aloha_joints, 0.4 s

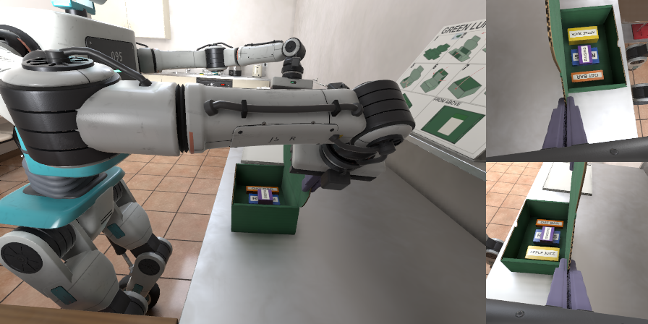R joints 83 34 -80 48 125 -82 -77, 608 -163 164, -2 70 -71, 100 -1 -4, 2. L joints 94 28 -86 57 107 -88 -55, 599 155 190, -1 -34 -94, -100 -8 4, 2. Torso joints 332. Camera 479 -612 398, -2 92 -39, 100 5 5
[1.639, 0.491, -1.496, 0.998, 1.869, -1.533, -0.965, 0.02, 1.448, 0.592, -1.392, 0.845, 2.189, -1.430, -1.348, 0.02, 0.332]

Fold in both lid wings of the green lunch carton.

[1.675, 0.590, -1.544, 1.222, 1.847, -1.424, -0.590, 0.00, 1.439, 0.812, -1.417, 1.289, 2.092, -1.132, -0.942, 0.00, 0.327]
